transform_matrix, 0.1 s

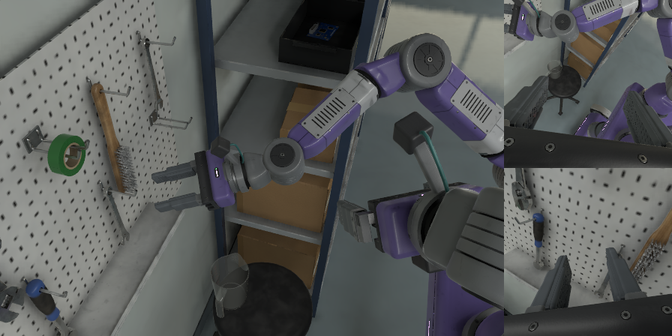R 671 108 1315, 89 40 -23, 46 -80 38, 45. L 306 203 1515, 30 -69 -65, -87 -48 10, 94. Camera 350 581 1912, 22 -68 -70, -95 -31 0
right matrix: 0.034 0.459 0.888 0.671 0.442 -0.804 0.399 0.108 0.897 0.378 -0.230 1.315; gripper: 0.045
left matrix: 0.378 -0.874 0.304 0.306 -0.541 -0.475 -0.694 0.203 0.751 0.098 -0.652 1.515; gripper: 0.094

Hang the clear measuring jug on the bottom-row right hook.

right matrix: 0.163 0.530 0.832 0.663 0.453 -0.790 0.414 0.087 0.877 0.309 -0.369 1.276
left matrix: 0.378 -0.874 0.304 0.306 -0.541 -0.475 -0.694 0.203 0.751 0.098 -0.653 1.515
